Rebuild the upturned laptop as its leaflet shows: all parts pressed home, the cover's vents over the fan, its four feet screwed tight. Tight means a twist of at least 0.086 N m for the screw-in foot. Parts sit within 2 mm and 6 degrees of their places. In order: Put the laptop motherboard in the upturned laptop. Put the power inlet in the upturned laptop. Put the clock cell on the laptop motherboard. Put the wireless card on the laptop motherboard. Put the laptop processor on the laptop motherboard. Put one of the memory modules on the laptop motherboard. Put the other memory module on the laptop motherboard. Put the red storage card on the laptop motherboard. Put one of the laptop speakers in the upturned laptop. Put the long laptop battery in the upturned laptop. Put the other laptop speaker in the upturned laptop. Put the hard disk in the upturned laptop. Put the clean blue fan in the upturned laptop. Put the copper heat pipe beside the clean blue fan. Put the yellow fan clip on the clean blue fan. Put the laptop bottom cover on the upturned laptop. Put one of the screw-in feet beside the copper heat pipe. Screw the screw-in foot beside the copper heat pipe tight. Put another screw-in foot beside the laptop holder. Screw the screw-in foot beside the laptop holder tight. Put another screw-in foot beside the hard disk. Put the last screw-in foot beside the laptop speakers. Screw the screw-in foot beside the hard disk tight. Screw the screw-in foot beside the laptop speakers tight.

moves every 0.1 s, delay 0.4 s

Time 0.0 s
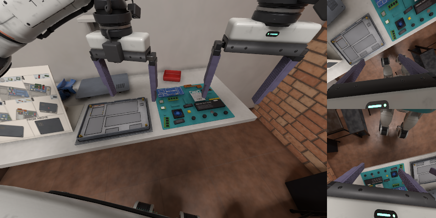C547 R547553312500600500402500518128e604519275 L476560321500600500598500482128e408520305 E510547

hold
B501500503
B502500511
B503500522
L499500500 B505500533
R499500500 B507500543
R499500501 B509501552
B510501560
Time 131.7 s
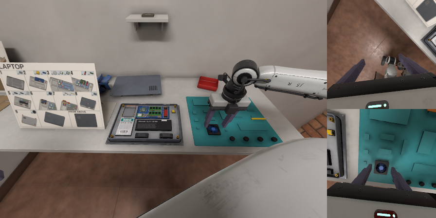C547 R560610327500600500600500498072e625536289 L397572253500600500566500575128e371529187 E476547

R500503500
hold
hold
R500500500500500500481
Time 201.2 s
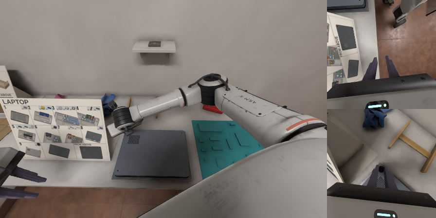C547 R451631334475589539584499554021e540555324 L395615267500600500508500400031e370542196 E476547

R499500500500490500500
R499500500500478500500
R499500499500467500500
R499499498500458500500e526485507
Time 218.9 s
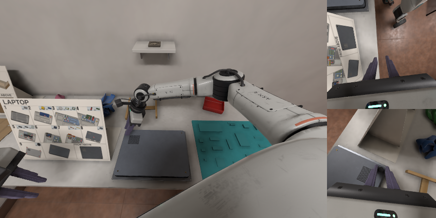C547 R451632332458589485467500594029e551553326 L395615267500600500508500400031e370542196 E476547

R501500499501470500500
R502500500501481500500
R501500501501492500500
hold
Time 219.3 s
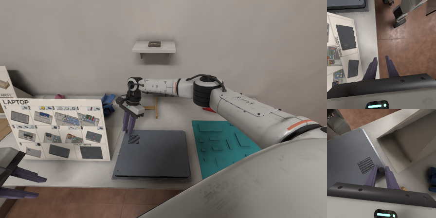C547 R451632331474589462418501557029e535556322 L395615267500600500508500400031e370542196 E476547

hold
R500500501500500500492
hold
hold
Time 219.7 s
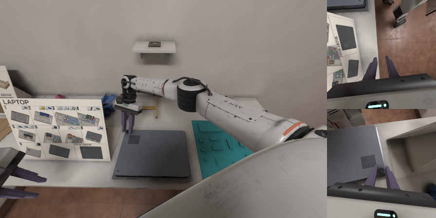C547 R451632331484589457407500535029e522555317 L395615267500600500508500400031e370542196 E476547

hold
R500501500500500500493
hold
R500501500500501500492
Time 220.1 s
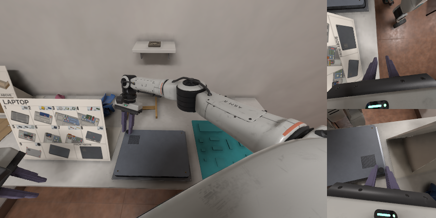C547 R451632331484589457406500535021e521555316 L395615267500600500508500400031e370542196 E476547

R500501500501508500500
R499501501500519500500
R499501501500531500500
R499501502500541500500
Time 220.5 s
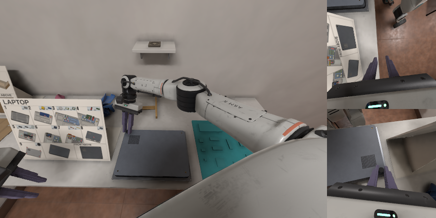C547 R451632331484589457407500535020e521555316 L395615267500600500508500400031e370542196 E476547

R499501502500545500500
R499501502499543500500
R500501502499541500500
R500501502499539500500
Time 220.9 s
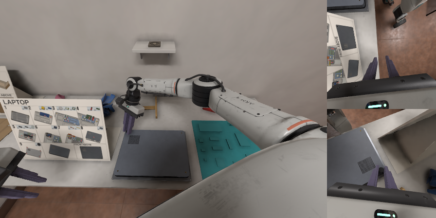C547 R451632332470589467425500566020e534556322 L395615267500600500508500400031e370542196 E476547

R501501502499537500500
R501501502499536500500e501497501
R501501501499536500500
R501501501498537500500
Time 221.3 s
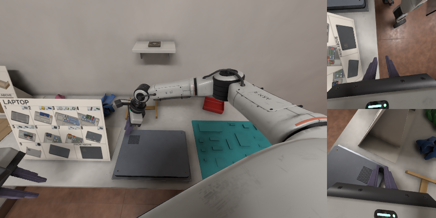C547 R450632332455589492480499598020e551553326 L395615267500600500508500400031e370542196 E476547

R502501501498541500500
R502501501499543500500
R502501500499537500500
R502501500499526500500
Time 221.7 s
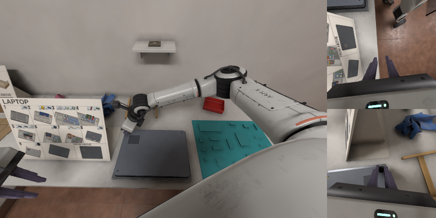C547 R451631333457589517534499594020e552550327 L395615267500600500508500400031e370542196 E476547

R501501499499513500500
hold
R501501499499501500500
hold
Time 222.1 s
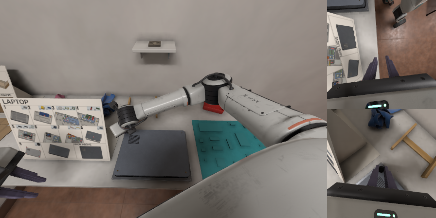C547 R451631334472589537580500560020e543555324 L395615267500600500508500400031e370542196 E476547

hold
R501501499499500499514
R501501499499500499508
hold
R501501499499500500500
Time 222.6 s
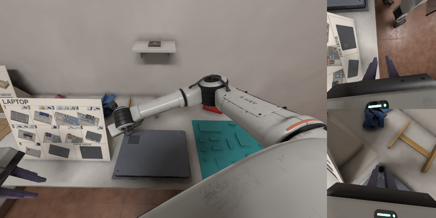C547 R451631334475589539584500554020e540556324 L395615267500600500508500400031e370542196 E476547

R500500500499497500500
R499500500500487500500
R498499500500475500500
R499500499500463500500e525487507
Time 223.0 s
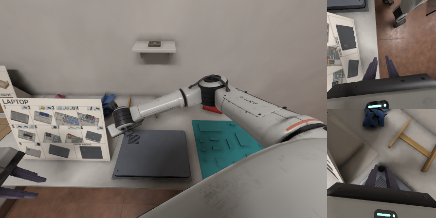C547 R451632334475589538584500554028e540556323 L395615267500600500508500400031e370542196 E476547

R499500498500457500500
R499499498500459500500e517484505
R500500498499462500500
R499500499500464500500
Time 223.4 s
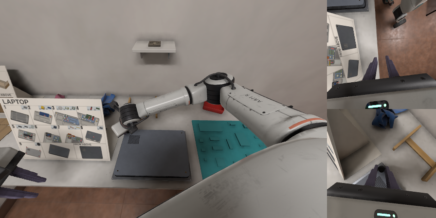C547 R451632334466589530566500575028e545555325 L395615267500600500508500400031e370542196 E476547

R500500498500465500500
R500500497500464500500
R500500498500462500500
R501500497500460500500
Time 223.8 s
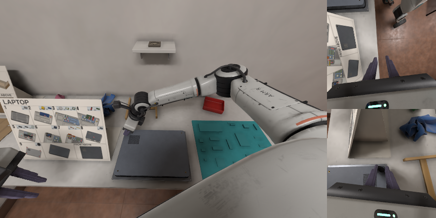C547 R451632333455589505512500599028e552549327 L395615267500600500508500400031e370542196 E476547

R501500497500458500500
R501501498500457500500
R501500499500459500500
R501500499501467500500
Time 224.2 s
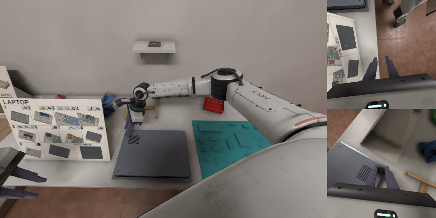C547 R451632332459589481458500591028e550552326 L395615267500600500508500400031e370542196 E476547

R501500500501476500500
R502500501501488500500
hold
hold
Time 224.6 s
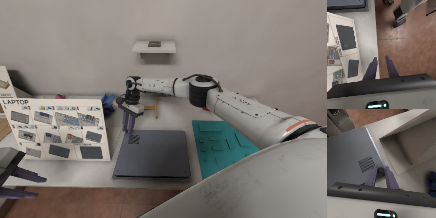C547 R451632331477589460413501550028e532555321 L395615267500600500508500400031e370542196 E476547

hold
R499501500500500500492
hold
R500500500
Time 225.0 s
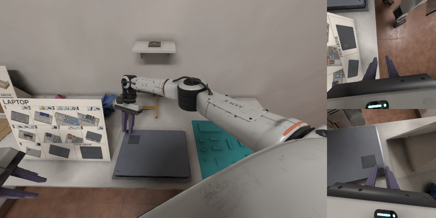C547 R452632331484589457407500536028e522555317 L395615267500600500508500400031e370542196 E476547

R500500500500500500492
R500500500500500500492
hold
R500500501500503500492
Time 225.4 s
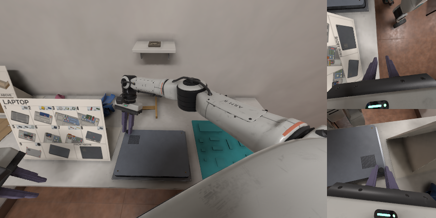C547 R451632331484589457407500536021e522555317 L395615267500600500508500400031e370542196 E476547

R500500501500514500500
R499500501500527500500
R499500502500538500500
R499500502500544500500
R500500502500543500500
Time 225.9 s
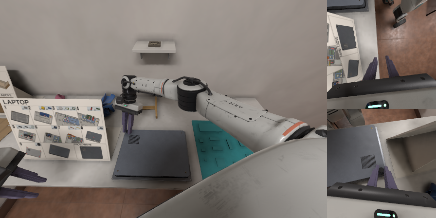C547 R451632331483589458407500537020e523555317 L395615267500600500508500400031e370542196 E476547

R500500502499541500500
R500500502499538500500
R501500502499536500500
R501500501499536500500e506499501
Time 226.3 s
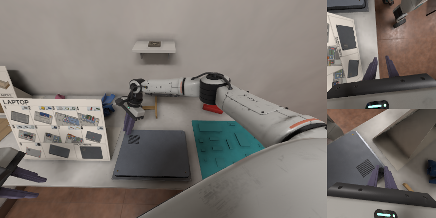C547 R451632332464589473438499579020e543554325 L395615267500600500508500400031e370542196 E476547

R502500501499536500500e502508499
R502500501499537500500
R502500501499540500500
R503500501499544500500
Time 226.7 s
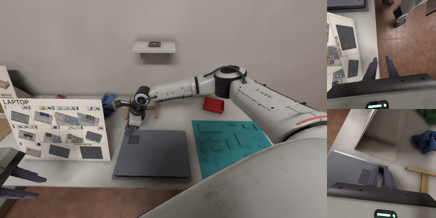C547 R450632333455589497492499600020e552549327 L395615267500600500508500400031e370542196 E476547

R503500500499541500500
R502500500499532500500
R502500499499520500500
hold
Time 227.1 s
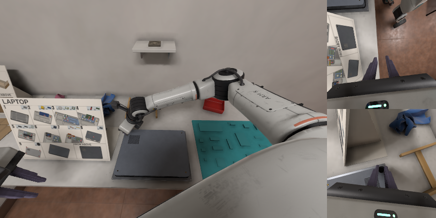C547 R451631334460589523548499588020e550552326 L395615267500600500508500400031e370542196 E476547

R501500498499502500500
hold
R501500498499500500515
R501500498499500500508
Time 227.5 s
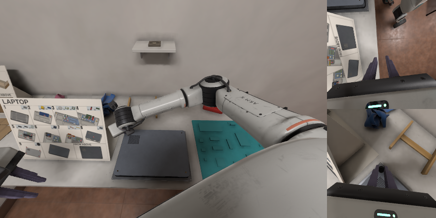C547 R451632334474589538583500556020e541557323 L395615267500600500508500400031e370542196 E476547

hold
hold
hold
hold
hold
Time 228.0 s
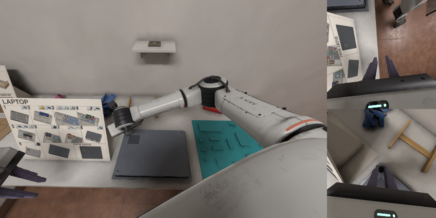C547 R451631334475589539584500554020e540557323 L395615267500600500508500400031e370542196 E476547

R500500500500492500500
R499500500500480500500
R499500499500469500500
R499500498500459500500
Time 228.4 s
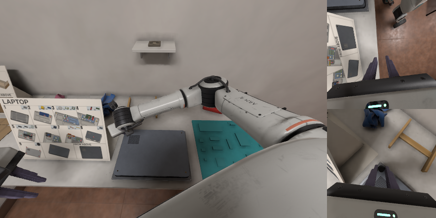C547 R451631334475589538584500554028e540557323 L395615267500600500508500400031e370542196 E476547

R499500498500457500500e520482506
R499500499500460500500
R499500499500462500500
R500500498499464500500
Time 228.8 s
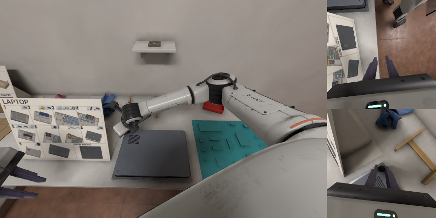C547 R451632333464589527560500580028e546555325 L395615267500600500508500400031e370542196 E476547

R500499498500464500500
R500500497500463500500
R500500497500461500500
R501500498500459500500
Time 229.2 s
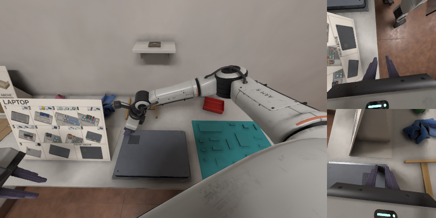C547 R451632333455589502504500600028e553550327 L395615267500600500508500400031e370542196 E476547

R501500498500457500500
R501501498500457500500
R501501498501463500500
R502500500501472500500
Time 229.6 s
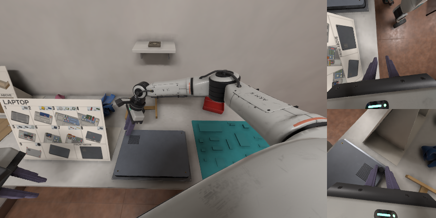C547 R451632332461589477450500587028e548553326 L395615267500600500508500400031e370542196 E476547

R501499501501484500500
R500500501501494500500
hold
hold
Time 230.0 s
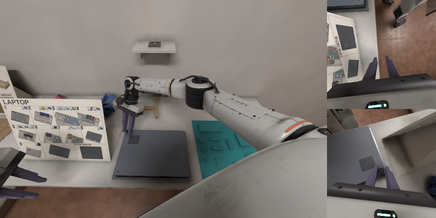C547 R451632331480589459410500544028e529555320 L395615267500600500508500400031e370542196 E476547

R501500501500500500492
hold
R500500500
hold
R500500500500501500492
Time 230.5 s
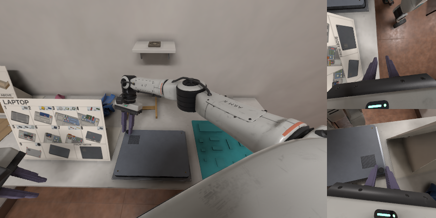C547 R451632331484589457407500535028e521555316 L395615267500600500508500400031e370542196 E476547

R500500500500500500492
hold
R500500500500500500492
R500500500500501500500
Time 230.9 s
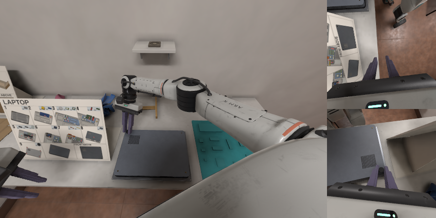C547 R452632331484589457406500535021e521555317 L395615267500600500508500400031e370542196 E476547

R500501500500510500500
R499501500500522500500
R499501501500533500500
R498501502500542500500
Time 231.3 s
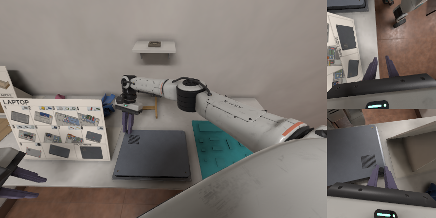C547 R452632331484589457407500536020e521555317 L395615267500600500508500400031e370542196 E476547

R499501502500544500500
R499501502499541500500
R499501502499538500500
R500501502499537500500
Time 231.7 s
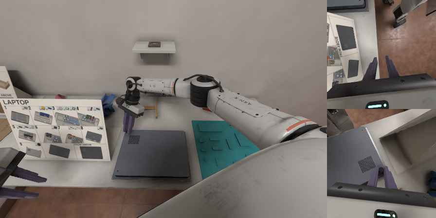C547 R451632332472589465422500562020e535555323 L395615267500600500508500400031e370542196 E476547

R500501501499536500500e507495502
R500501501499536500500e503507499
R501501501498537500500
R501501501498539500500
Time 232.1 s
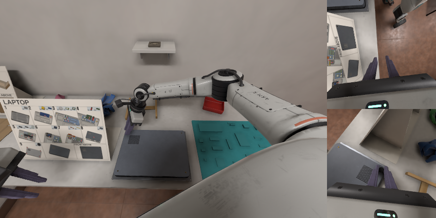C547 R450632332456589489474499596020e551552326 L395615267500600500508500400031e370542196 E476547

R501501501498543500500
R502501501499543500500
R502501501499535500500
R501501500499525500500
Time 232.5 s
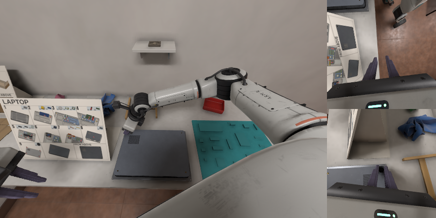C547 R451632333456589514528499596020e553552326 L395615267500600500508500400031e370542196 E476547

R501501500499513500500
hold
hold
R500501499499500500514
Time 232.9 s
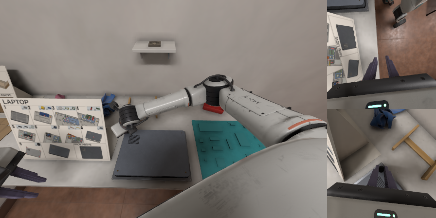C547 R451632334471589536577500564020e543557324 L395615267500600500508500400031e370542196 E476547

R500501499499500500508
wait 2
R500500500
hold
R500499501500496500500
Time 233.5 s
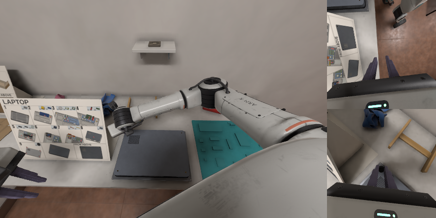C547 R451632334475589539584500554020e540558323 L395615267500600500508500400031e370542196 E476547

R499500500500486500500
R499500499500474500500
R499500499500462500500
R499500498499456500500
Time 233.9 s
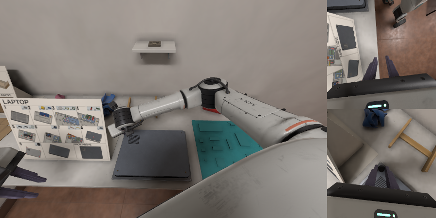C547 R451632334475589538584500554028e540558323 L395615267500600500508500400031e370542196 E476547

R499500498499458500500e517481506
R499500498500462500500
R500500499500464500500
R500500498500463500500
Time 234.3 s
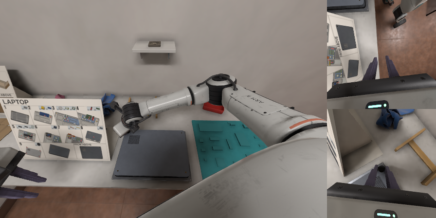C547 R451632333463589527558500581028e548555325 L395615267500600500508500400031e370542196 E476547

R500500498500462501500
R500500497500461500500
R501500497500459500500
R501500497500458500500
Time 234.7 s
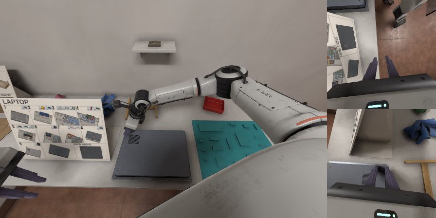C547 R451632333455589501503500600028e553550327 L395615267500600500508500400031e370542196 E476547

R501500498500457500500
R501500499501461500500
R501500500501469500500
R501500501501480500500
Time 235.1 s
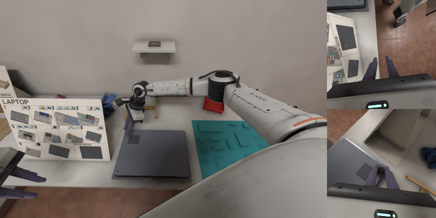C547 R451632332462589476447500585028e546554325 L395615267500600500508500400031e370542196 E476547

R501500500501491500500
R501501501
hold
hold
